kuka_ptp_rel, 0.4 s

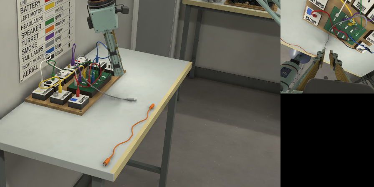R joints 15 50 72 -10 72 -32, 861 -279 904, -26 -11 -96, 38 -93 0, 23. Torso joints 25. Camera 309 1178 1577, 27 -86 -44, -94 -34 8

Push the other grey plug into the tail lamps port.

PTP_REL {A1 -0.26, A2 1.67, A3 1.46, A4 -0.24, A5 -1.33, A6 3.04}
